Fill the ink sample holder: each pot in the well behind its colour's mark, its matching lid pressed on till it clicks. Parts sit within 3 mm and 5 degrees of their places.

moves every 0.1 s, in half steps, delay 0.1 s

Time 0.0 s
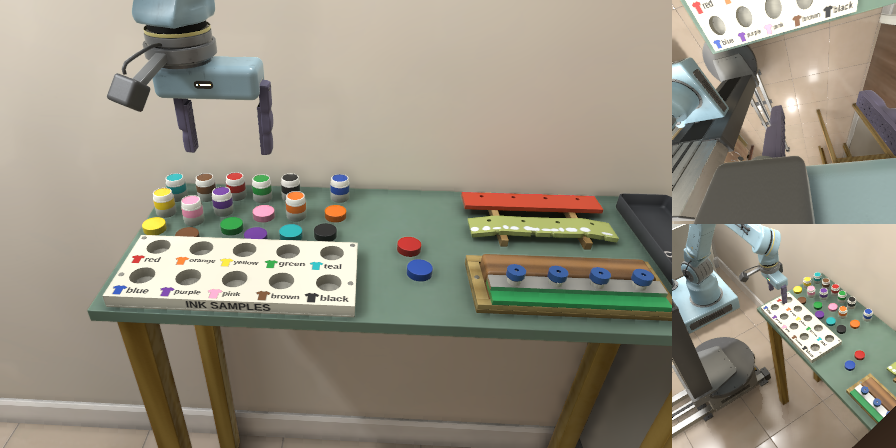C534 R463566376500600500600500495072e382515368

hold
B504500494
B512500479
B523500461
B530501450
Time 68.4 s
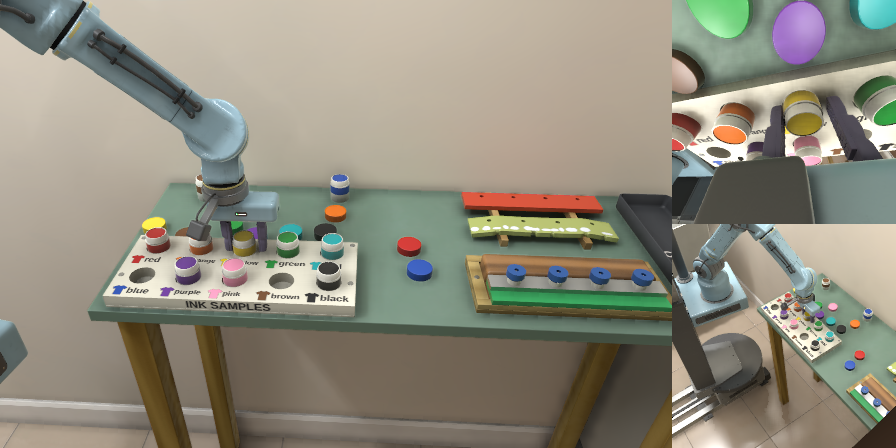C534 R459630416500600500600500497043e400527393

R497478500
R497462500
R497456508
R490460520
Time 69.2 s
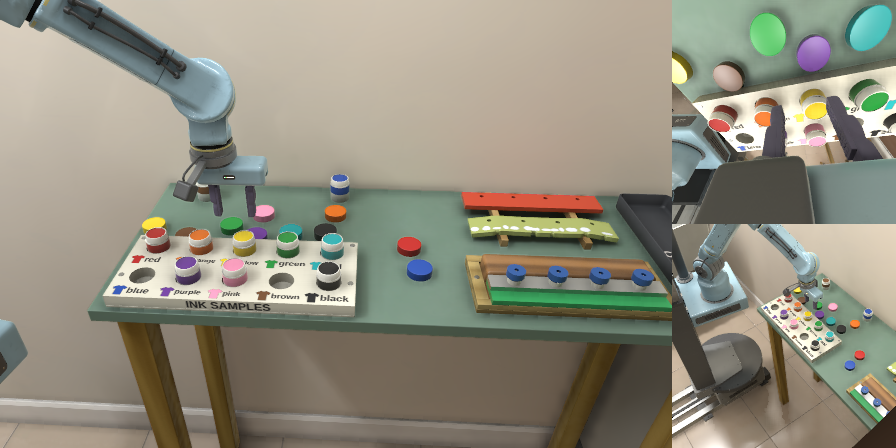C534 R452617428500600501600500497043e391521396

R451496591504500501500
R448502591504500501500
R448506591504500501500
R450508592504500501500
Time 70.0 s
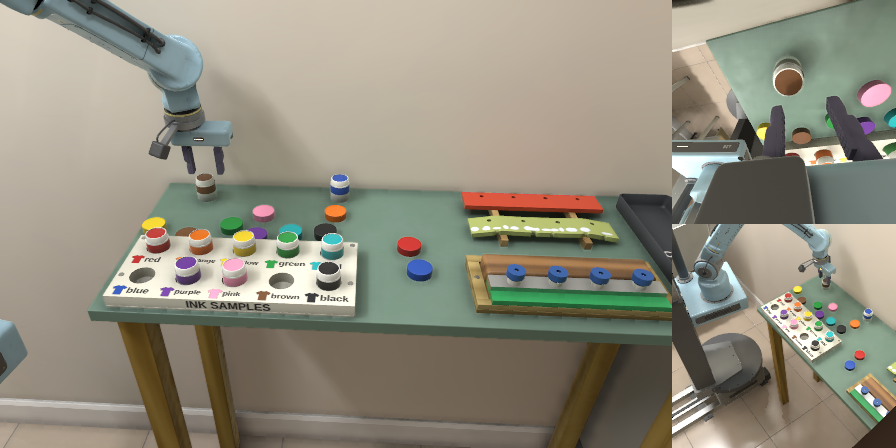C534 R433620462500600506600500497043e385523410

R489512517
R498506506
hold
hold
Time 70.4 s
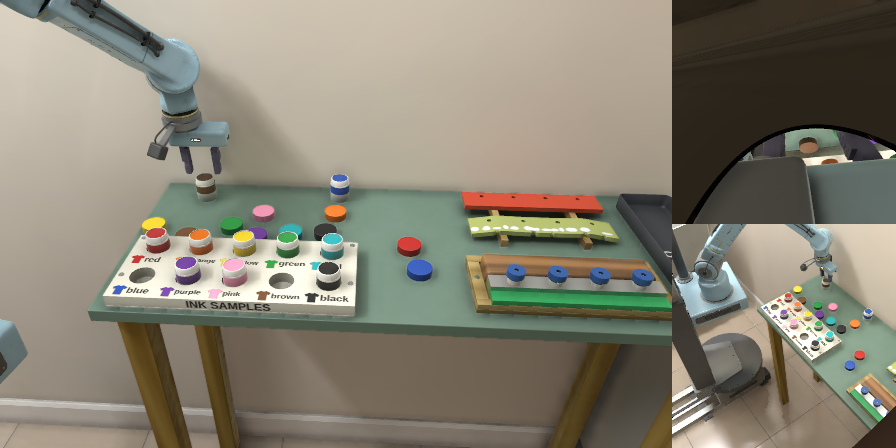C534 R432622466500600507600500497043e385525413

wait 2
R500510500
R500522500
R500530500
R500532500
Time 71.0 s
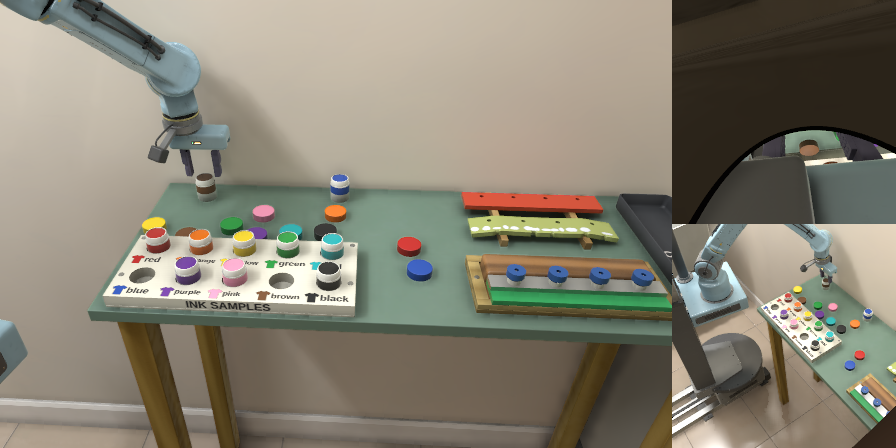C534 R432624466500600507600500497043e385526414

R500526500
R500520500
R500512500
R503506500
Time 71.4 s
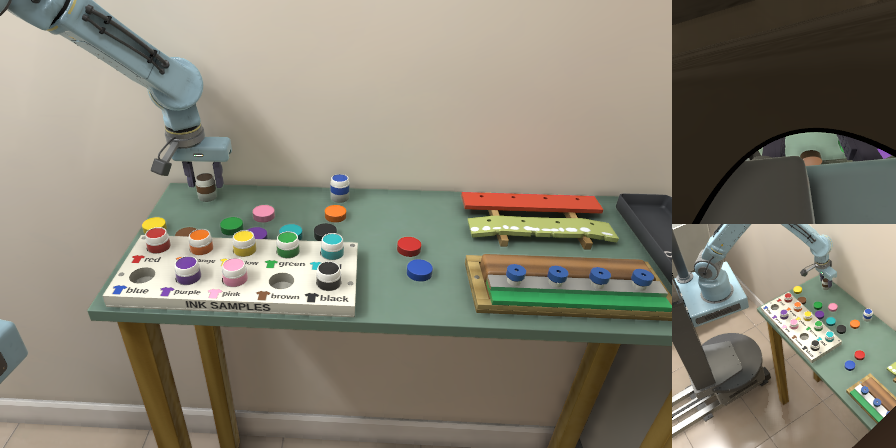C534 R431630466500600507600500497043e387528416

hold
R500500500
R500500500500500500491
hold
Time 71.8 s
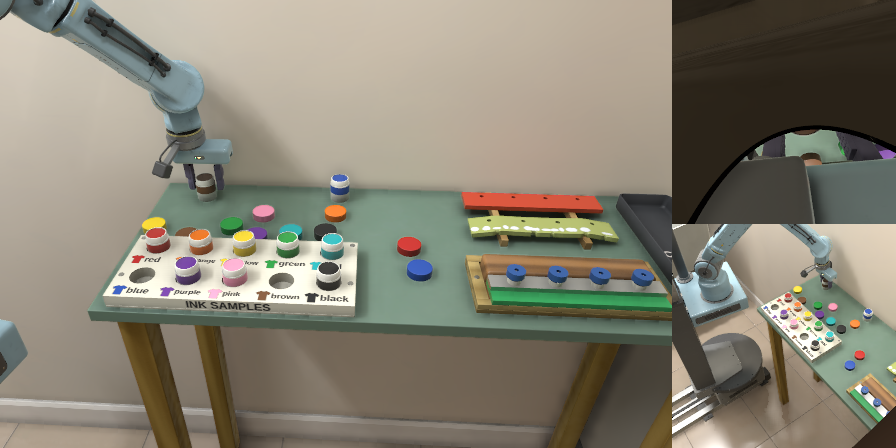C534 R432631466500600507600500497043e388528416

hold
hold
hold
R500500500500500500497
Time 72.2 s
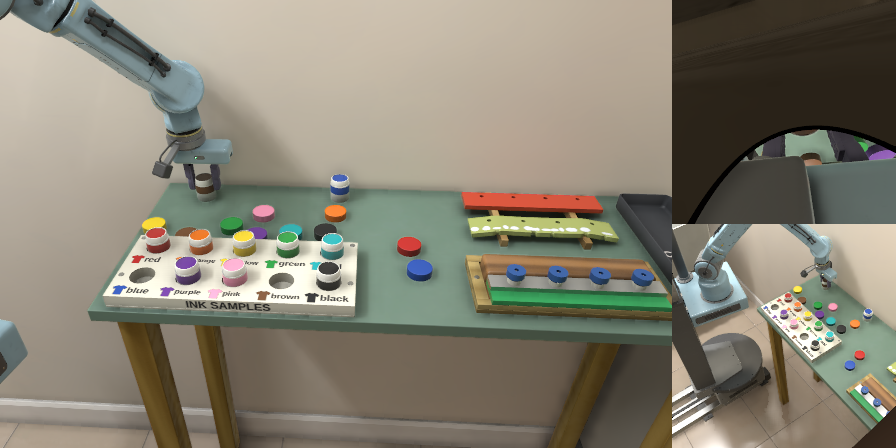C534 R432631466500600507600500497036e388528416

R500496500
R502482497
R504468491
R515462476
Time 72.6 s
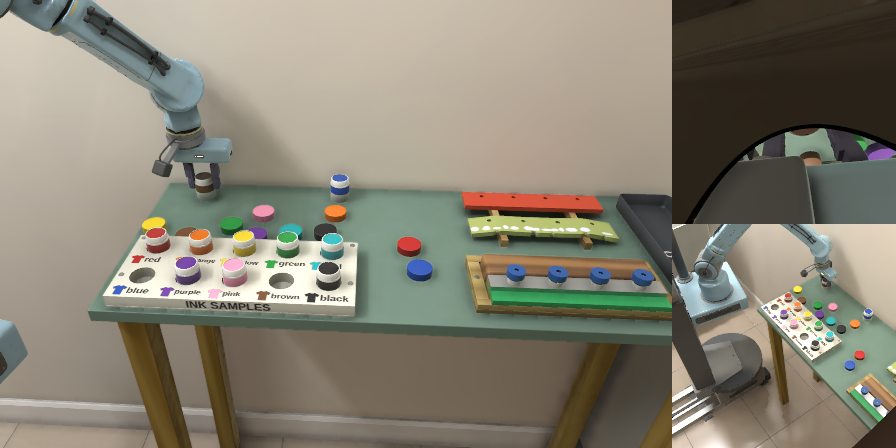C534 R432629465500600507600500497036e387528415

R527460458
R542464439
R551468423
R555472414
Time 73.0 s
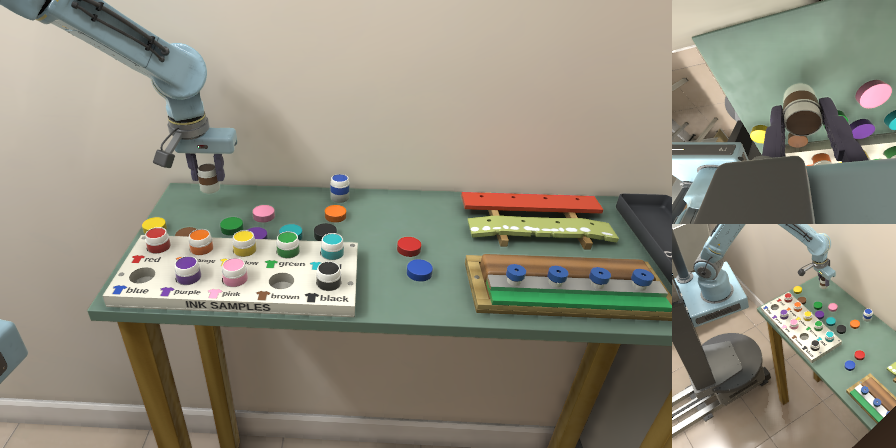C534 R437621457500600507600500497036e387524408

R558476411
R559480409
R559484409
R558490411
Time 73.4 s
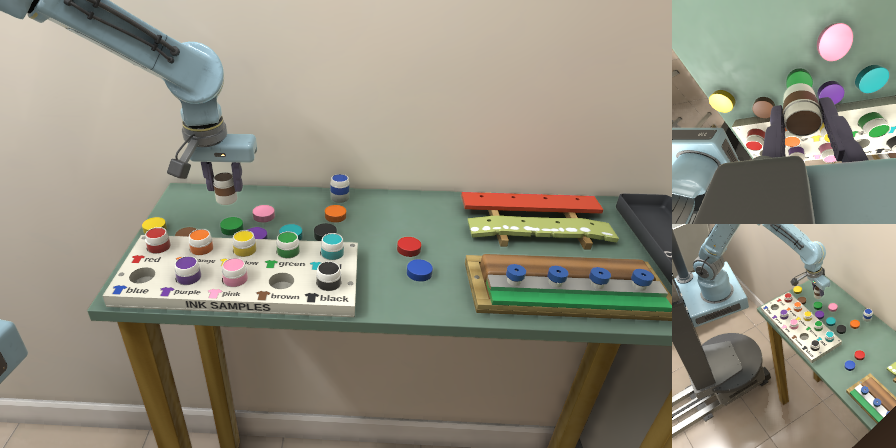C534 R450616437500600507600500497036e390521398

R559494409
R558500411
R559504409
R559512412
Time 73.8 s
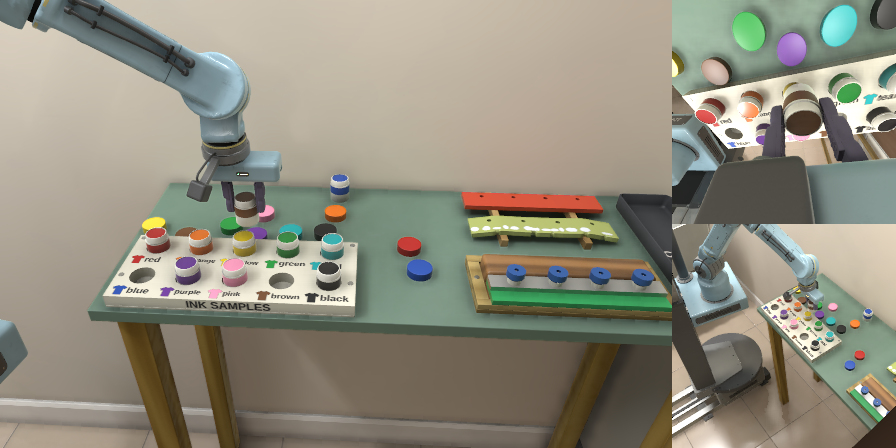C534 R462614418500600507600500497036e395522389

R553518420
R542522434
R532524451
R519524472
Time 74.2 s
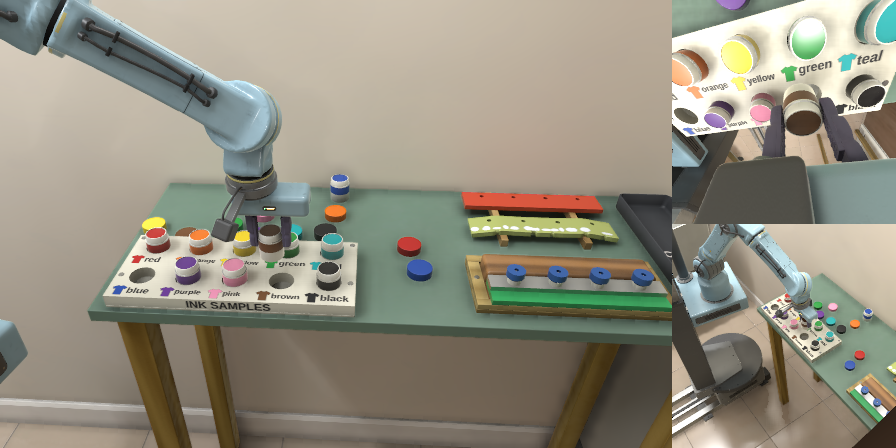C534 R473618401500600507600500497036e403527382

R508522486
R502516497
R500510500
hold
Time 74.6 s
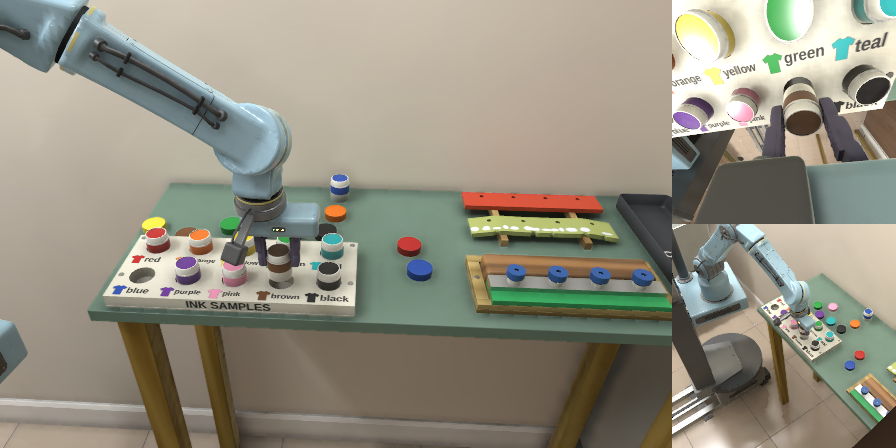C534 R476622396500600507600500497036e407529381

hold
R500500500
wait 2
R502506501
R502512501
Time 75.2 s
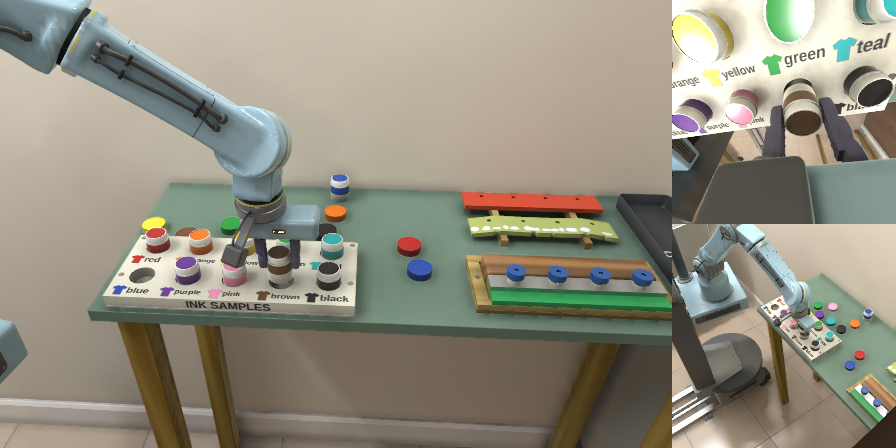C534 R476623397500600507600500497036e407529381

R502522501
R500528500
R500526500
R500518500
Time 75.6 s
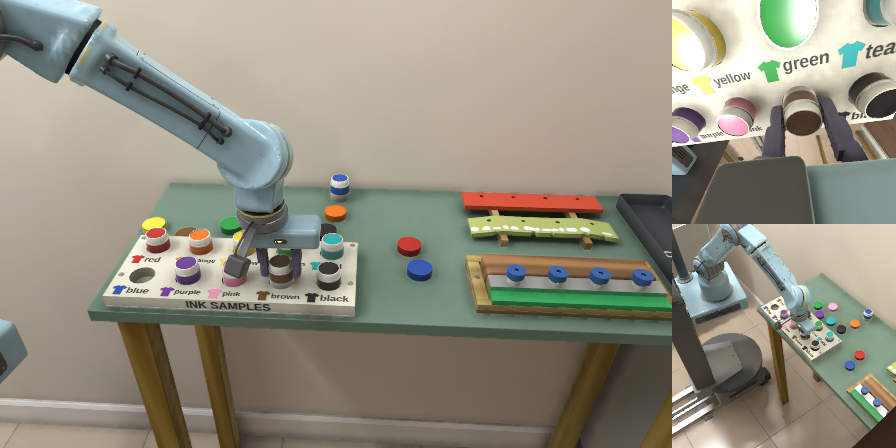C534 R476628397500600507600500497036e409531381

R500508500
hold
hold
R500500500500500500507
hold
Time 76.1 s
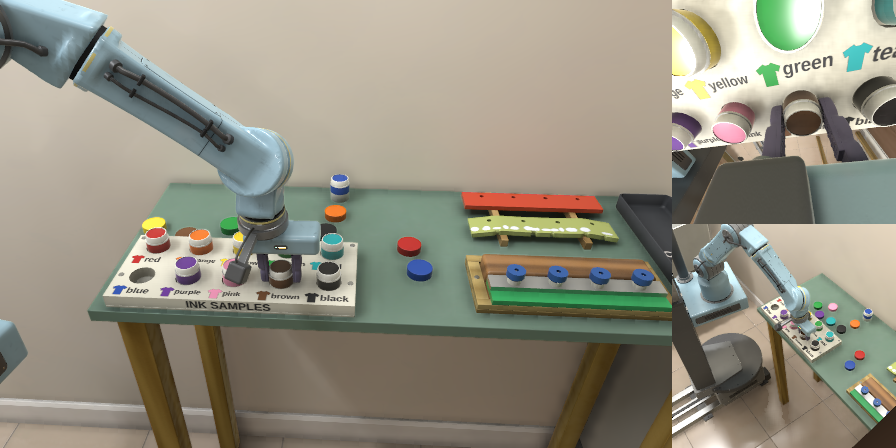C534 R476630397500600507600500497036e410532381

hold
hold
R498498499
R498492499
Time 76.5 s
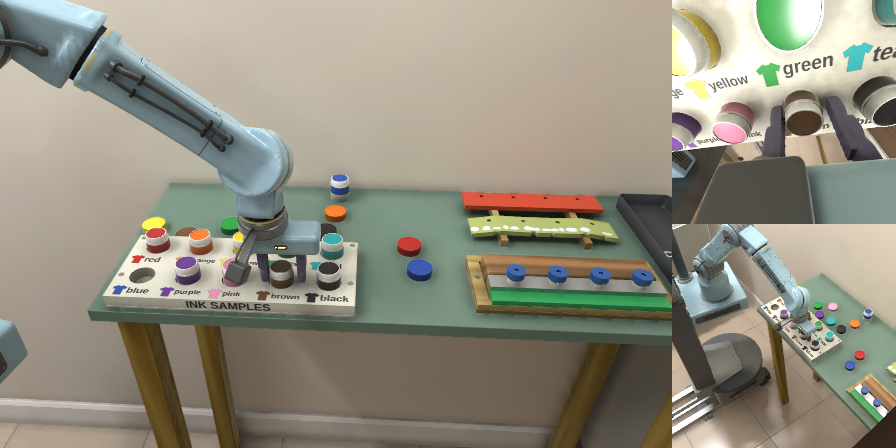C534 R476630397500600507600500497043e410532381

R498478499
R499462502
R501454508
R506460522
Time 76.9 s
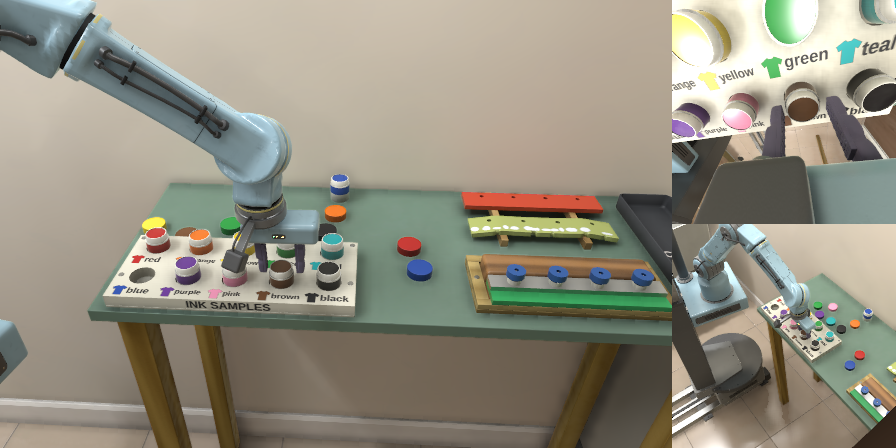C534 R476624397500600507600500497043e407530381

R513468545503502500500
R519476567506504499500
R526482588508504499500
R529488600508504499500
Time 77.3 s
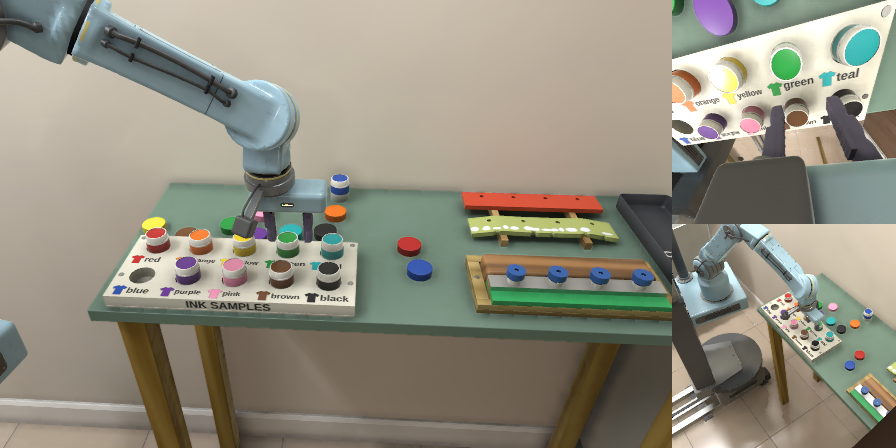C534 R479617408501600510600500495043e407530384

R532492607508504499500
R532496610508504499500
R532502607510504500500
R532506607510504500500
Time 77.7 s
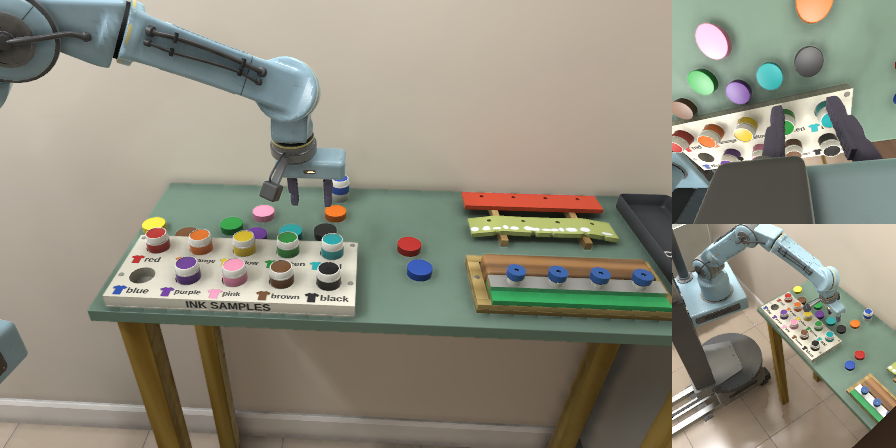C534 R486616431502599516600499492043e412537394

R532508607508506499500
R532510607508506499500
R529514600508504499500
R524516584507504500500
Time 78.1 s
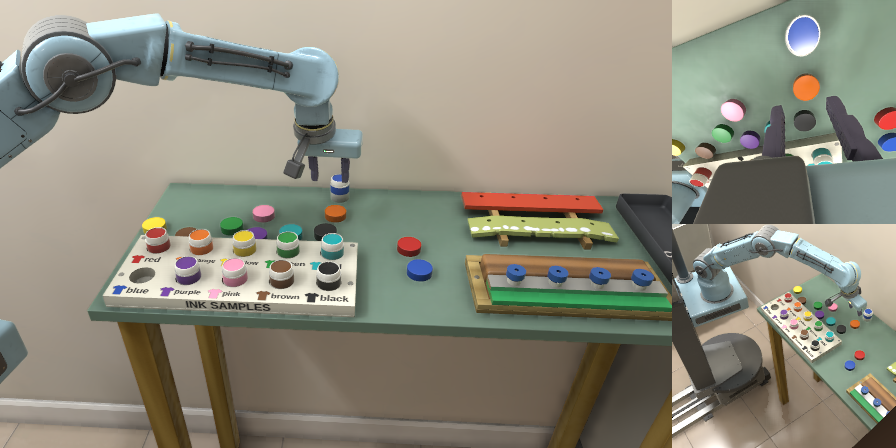C534 R493618454503598522599500489043e419551405

R519516565506504499500
R513516540504502498500
R509512522
R504506508
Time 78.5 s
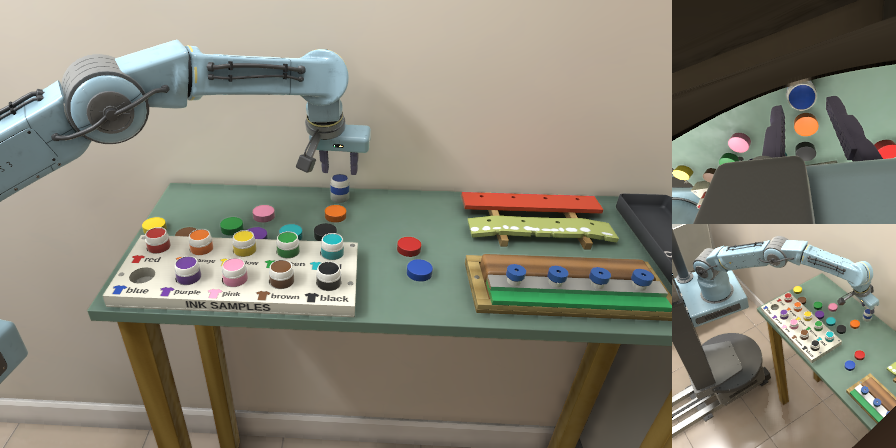C534 R497621466504597525599500487043e423565414

hold
hold
hold
hold
R497510500
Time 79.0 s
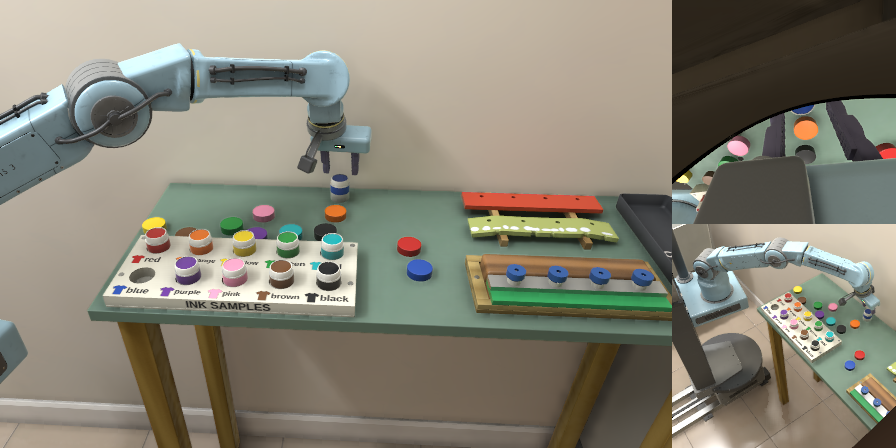C534 R497621467504597525599500487043e424567414

R497522500
R499530502
R500532500
R500528500
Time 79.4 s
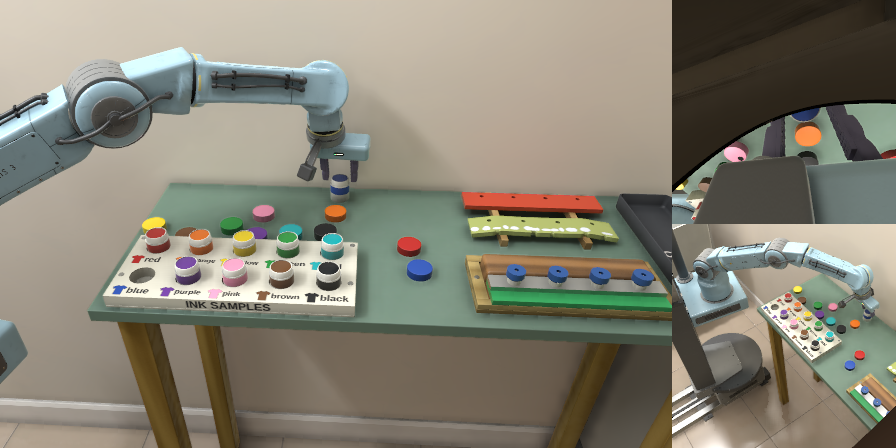C534 R497626467504597525599500487043e424567414

R501520498
R501512498
hold
R502500501
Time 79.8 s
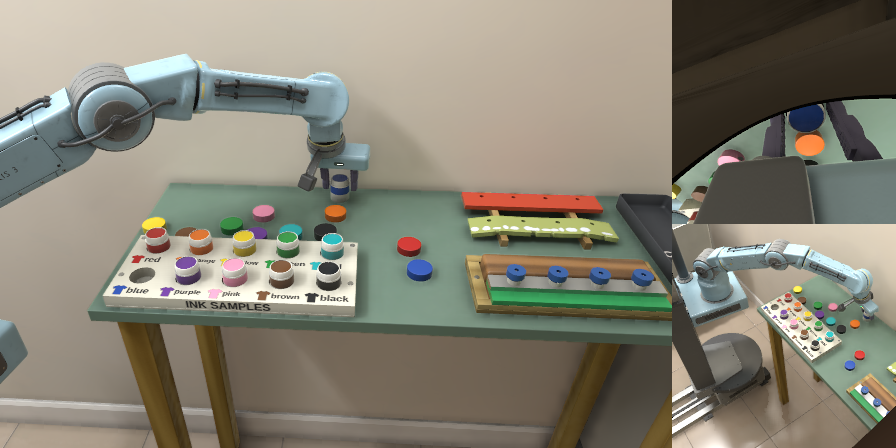C534 R497630467504597525599500487043e424568414

R502500501500500500492
hold
hold
R501500498500500500496
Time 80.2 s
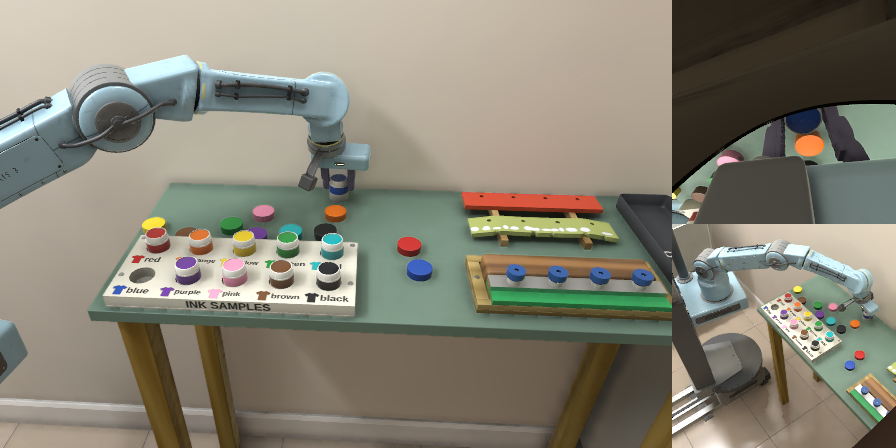C534 R497630467504597525599500487036e424569414

hold
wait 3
R500498500
R500490500
R497478498
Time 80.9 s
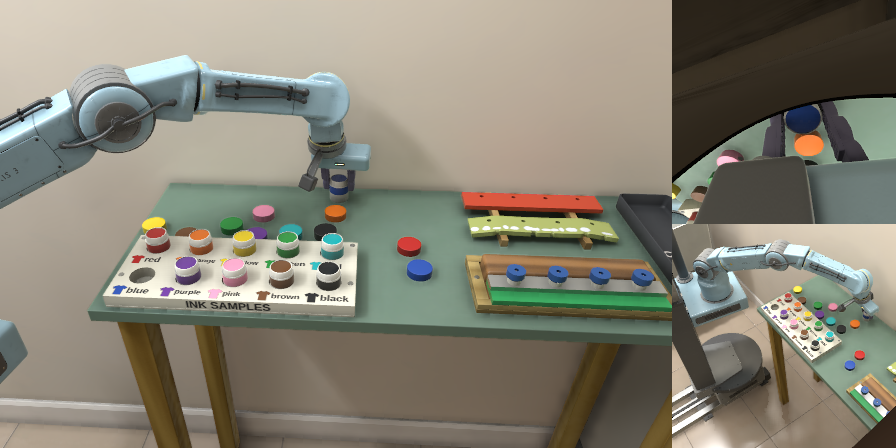C534 R497630467504597525599500487036e424569414

R487470490
R477468480
R462470464
R448470450
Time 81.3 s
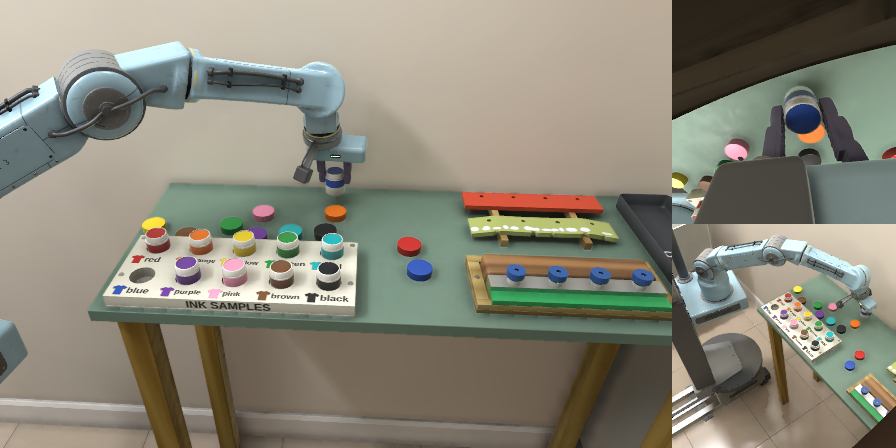C534 R494624464504597526599500487036e420557410

R435472440
R427476437
R425478433
R424478432
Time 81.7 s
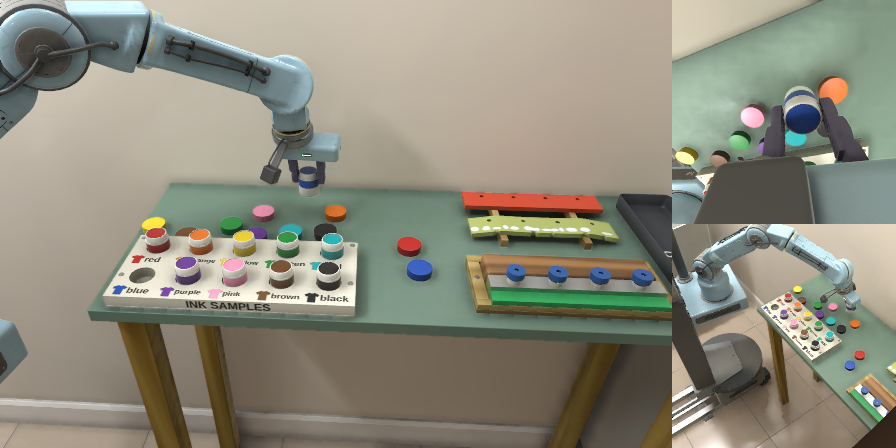C534 R481619453504597526599499487036e412541403

R423482429
R423486429
R423488429
R425490430
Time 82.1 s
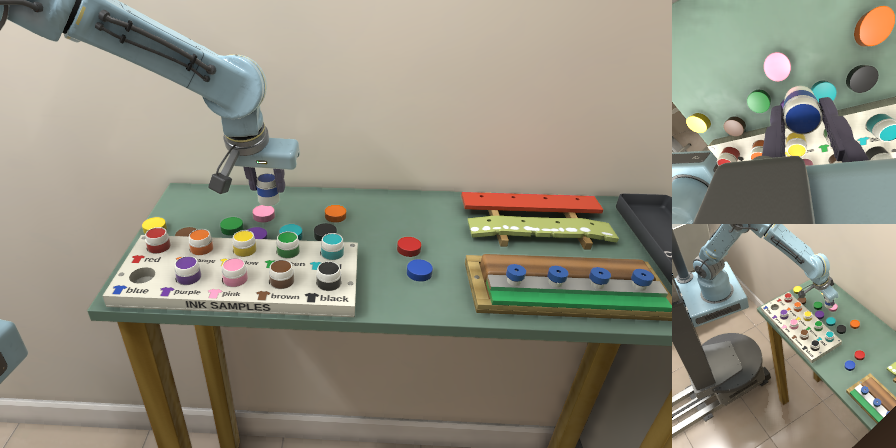C534 R465615438504597526599499487036e399525392

R424494432
R422498431
R426502432
R426508432
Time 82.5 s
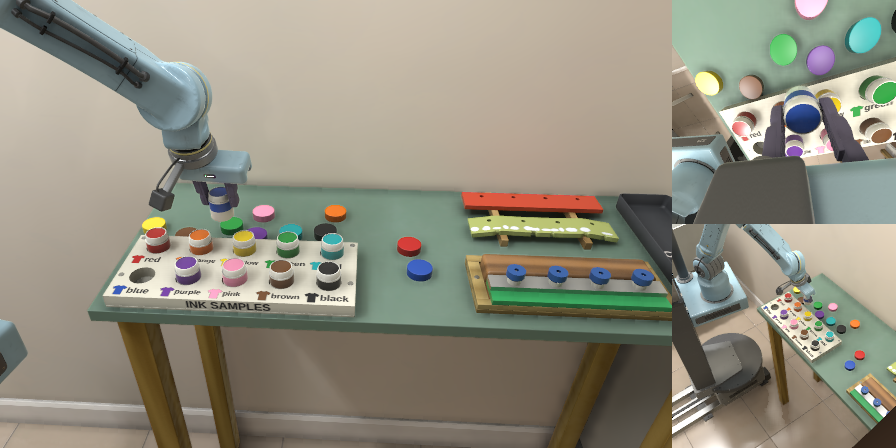C534 R448613423504597526599499487036e385515383

R425514430
R428518433
R436522442
R445526450
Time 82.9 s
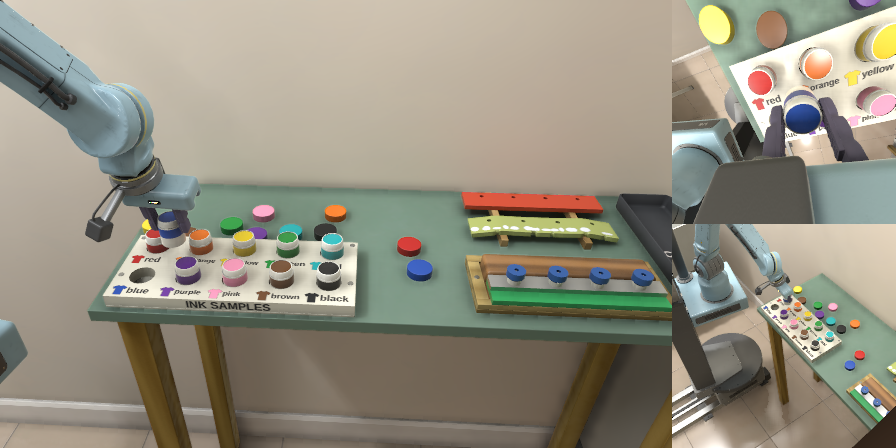C534 R432616408504597526599500487036e373510376

R463526467
R477522477
R490516490
R497510498
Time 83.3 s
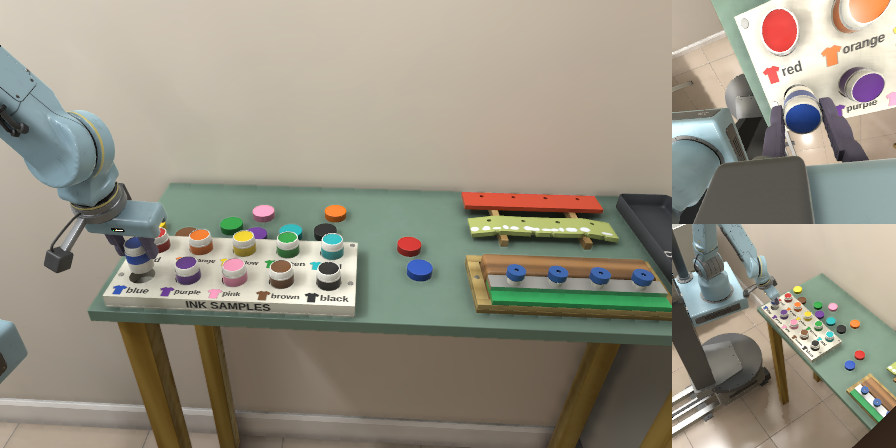C534 R423621400504597526599500487036e370509373

hold
hold
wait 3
R502506501
R503512500
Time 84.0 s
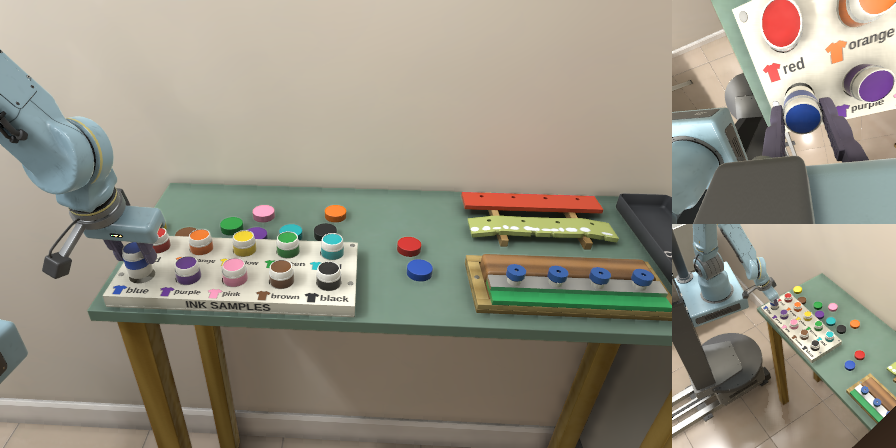C534 R422622400504597526599500487036e372509373

R503520500
R500526500
R500526500
R500518500
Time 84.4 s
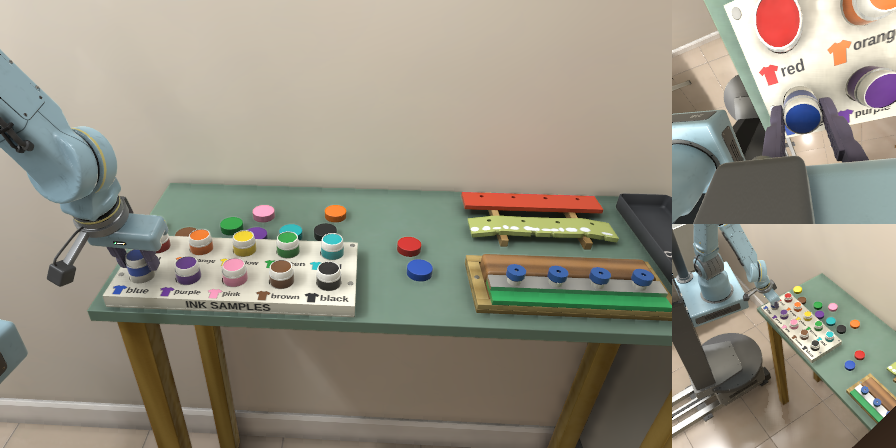C534 R423627400503597526599500487036e375510373

hold
R500502500
hold
hold
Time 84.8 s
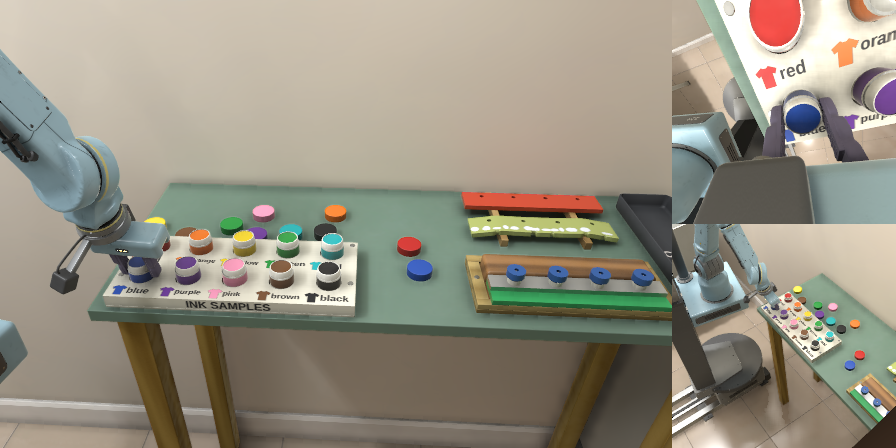C534 R423629400504597526599500487036e377511373

R500500500500500500510
R500500500500500500507
hold
hold
R500498500
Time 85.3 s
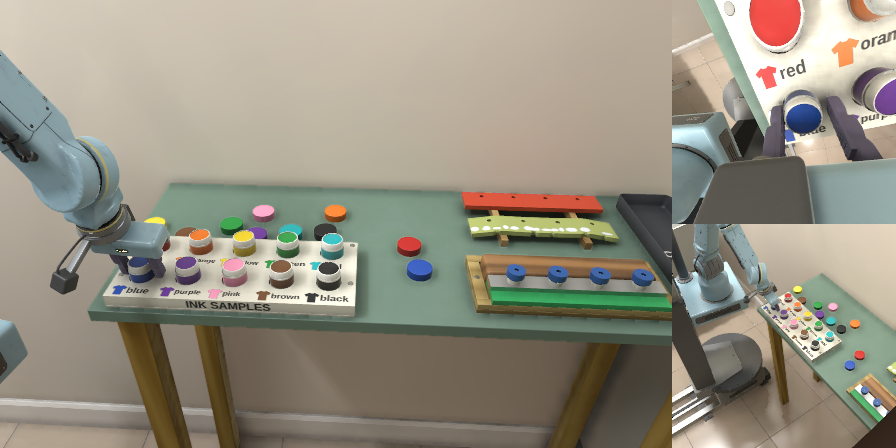C534 R423629400503597526599500487043e377511373

R497492500
R497480500
R497464500
R498460509497500500503
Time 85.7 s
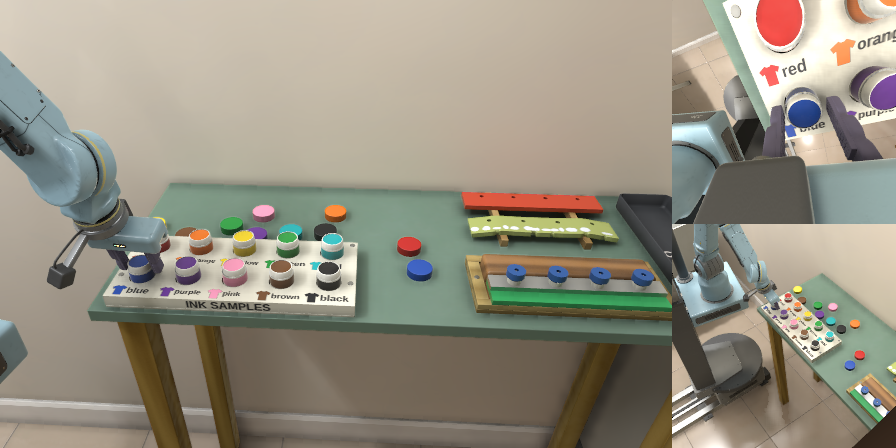C534 R422624400504597526599500487043e373510373

R494466521
R491476541492500501500
R484486561489500502500
R482496579486500502500
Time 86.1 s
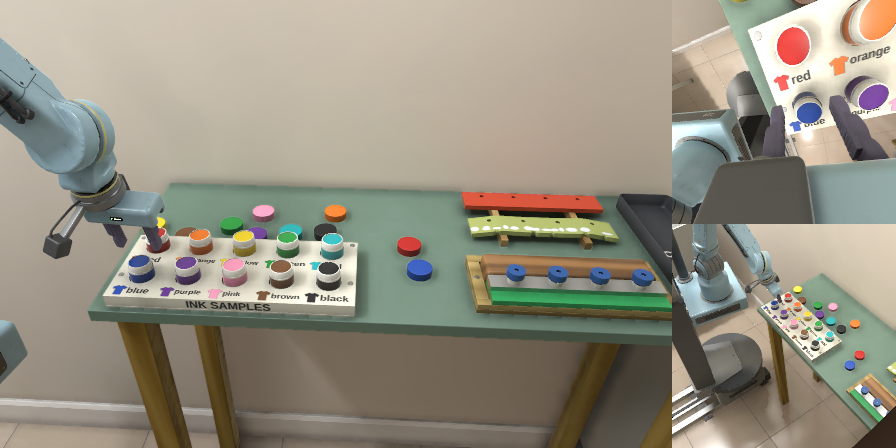C534 R421619406503598521599500487046e368508376

R478504591483500502500
R477514596480500503500
R477522593480500503500
R481528581485500504500
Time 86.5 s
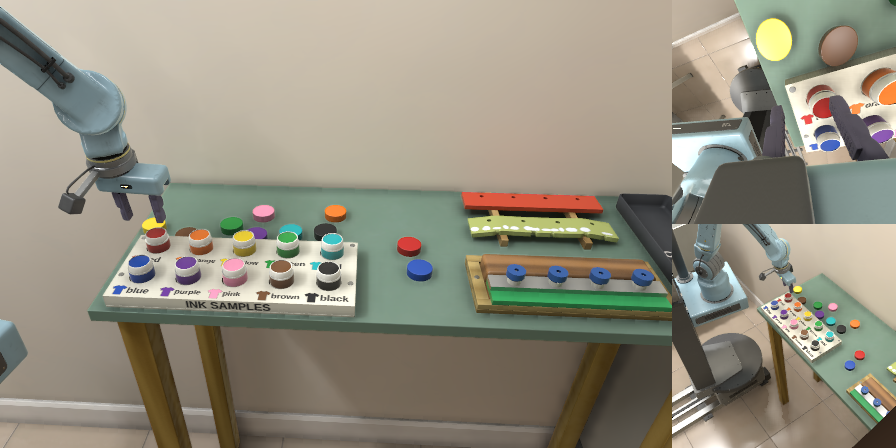C534 R416621425501600508599500487046e370510386

R486532565489502502500
R491532541493502500500
R495530524
R497520508499500502500
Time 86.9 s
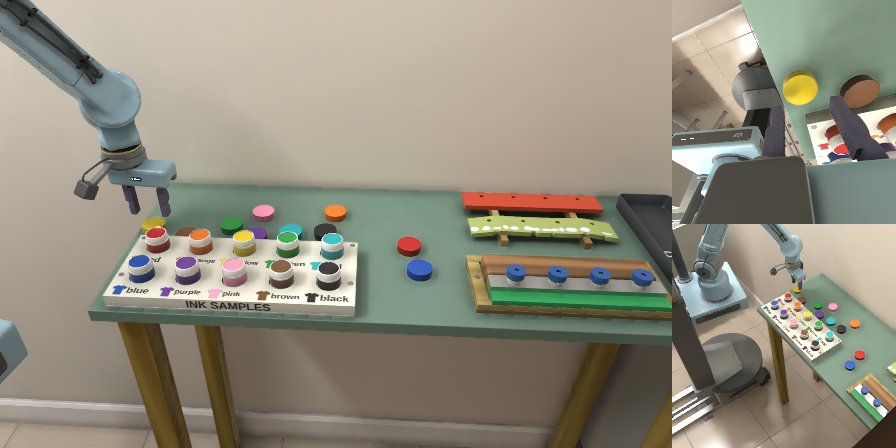C534 R414627438500600500599500486046e375514399

R499510502
R500502500
hold
hold
hold
